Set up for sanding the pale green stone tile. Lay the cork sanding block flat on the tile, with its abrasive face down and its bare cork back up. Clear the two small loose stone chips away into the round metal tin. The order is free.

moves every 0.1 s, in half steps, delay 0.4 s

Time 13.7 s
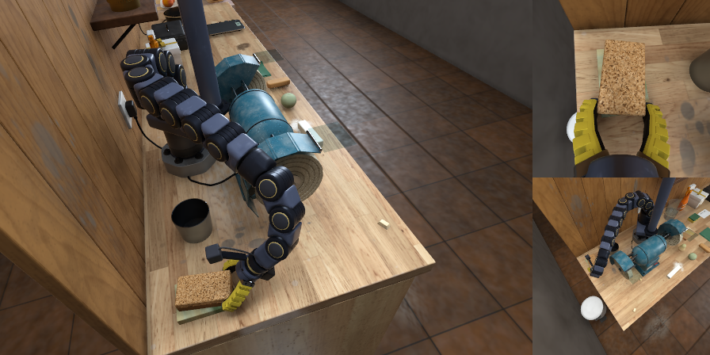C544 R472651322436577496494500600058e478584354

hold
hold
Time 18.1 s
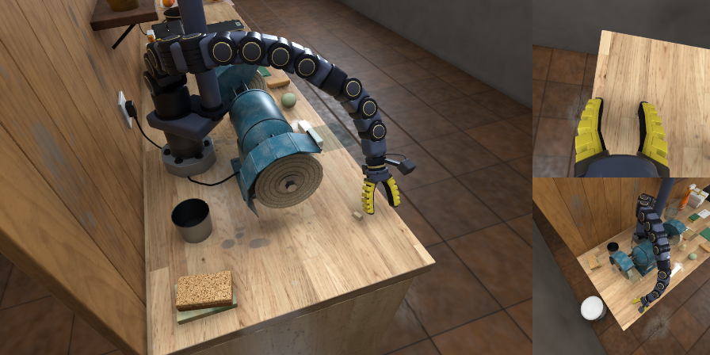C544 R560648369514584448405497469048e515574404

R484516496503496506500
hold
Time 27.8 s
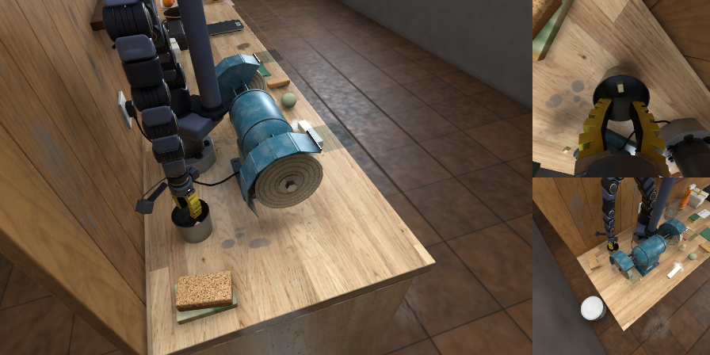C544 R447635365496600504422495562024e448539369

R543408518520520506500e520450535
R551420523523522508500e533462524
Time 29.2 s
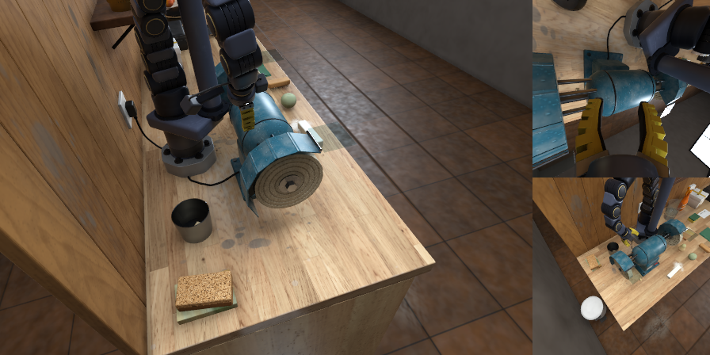C544 R485586384488582556470443577048e469514387

R591524546492512520500
R590532543483508520500
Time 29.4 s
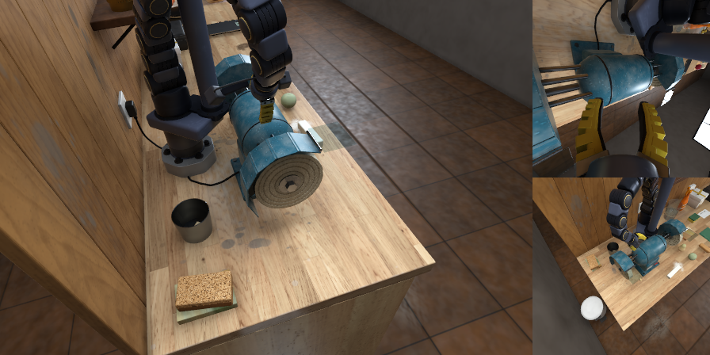C544 R495586390484578561481437575048e477517387

R585542540478504520500
R575552530472502515500
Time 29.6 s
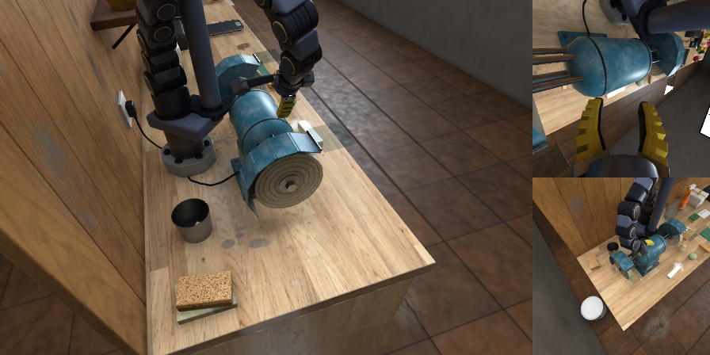C544 R505587395481575563491434575048e484521388

R564558520467500512500
R545564508464498508500
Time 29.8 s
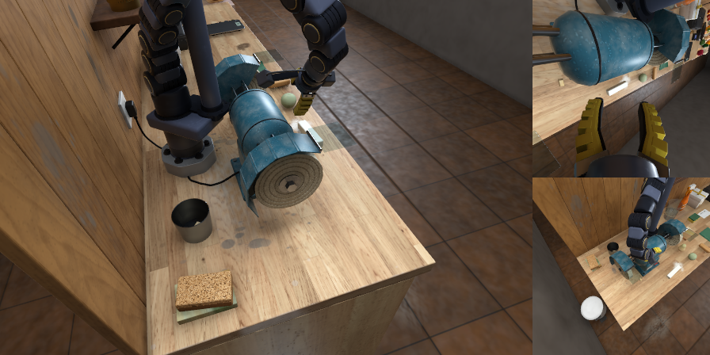C544 R513589399478575562497436577048e492525391

R527570496463496506500
R507574483463496501500
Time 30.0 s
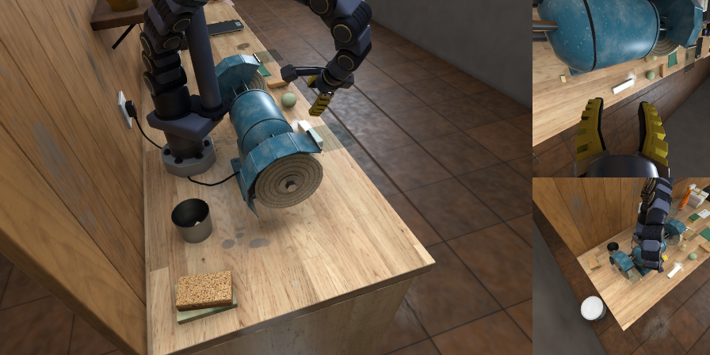C544 R524595404472579554504444583048e500530394

R493580471463494497500
R477584463465494498500
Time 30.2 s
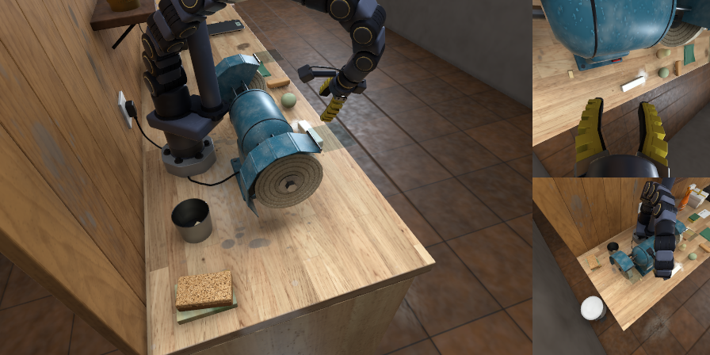C544 R531602406469585543505456590048e506536397

R469586461468494497500
R468580465473496495500
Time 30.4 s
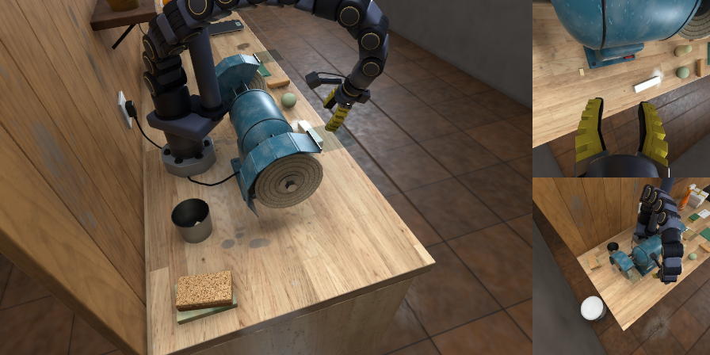C544 R533610406466589531505469595048e509541401

R468574470480498496500
R472568476486498497500
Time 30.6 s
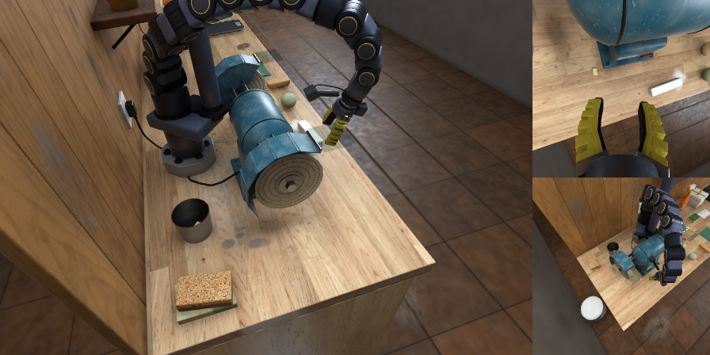C544 R532619402467593518502482598048e510544405

R477560483490500497500
R484550492494500499500
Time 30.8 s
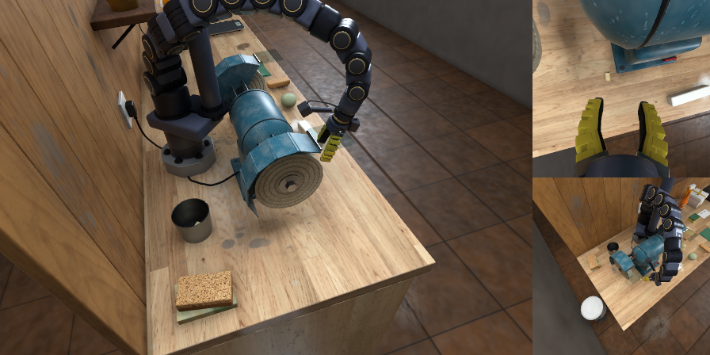C544 R528628398468594507500493600048e510548408

R488540496496502500500
R494522499
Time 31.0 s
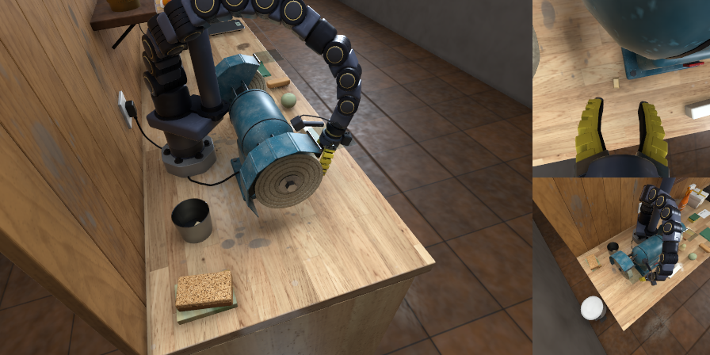C544 R525636395469595500500500600048e510553410

R496506500
R500500500
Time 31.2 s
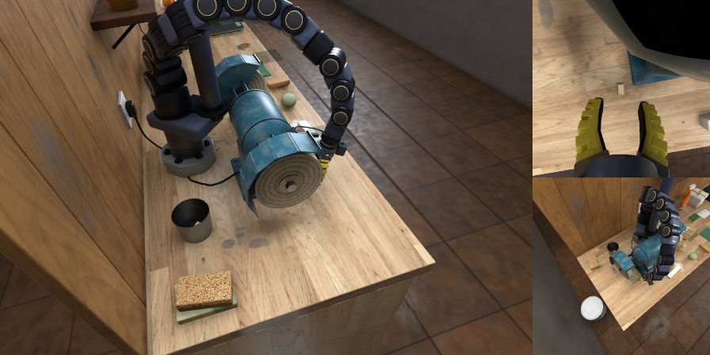C544 R523643393470595497500503600048e510557410

hold
R500502500
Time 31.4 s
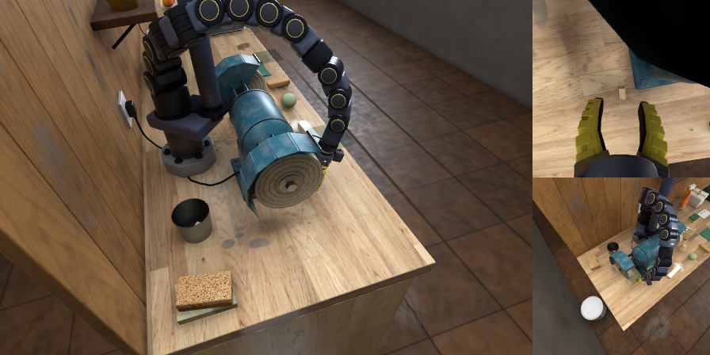C544 R522646393470595496500504600048e511560409

R497512501
R495524502
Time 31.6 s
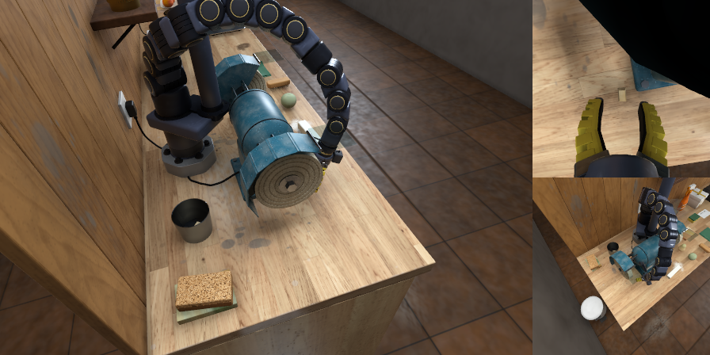C544 R522647393470595496501504600048e511561409

R493528501
R495528502
